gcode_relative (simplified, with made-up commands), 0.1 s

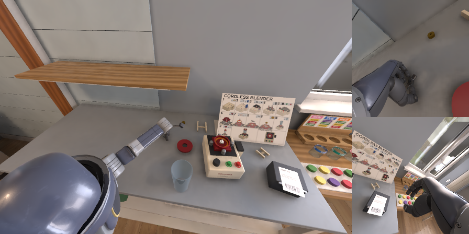R 478 -320 338, 34 -3 -94, 94 -8 34, 26, tips 15 26 125, 24 68 126, 6 67 125, -10 40 66, -21 39 60. L 583 388 -1, -1 0 -100, -77 -63 1, 17, tips 17 -24 106, 17 -70 108, 6 -43 74, -10 -41 66, -22 -39 59. Base. Head 30 39. Camera 108 42 655, 67 38 -64, 50 -87 0

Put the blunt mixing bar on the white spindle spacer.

T1 G91 G1 X0.0 Y0.0 Z0.0 A0.0 B0.0 C0.0 S26.5
T2 G91 G1 X0.0 Y0.0 Z0.0 A0.0 B0.0 C0.0 S17.3
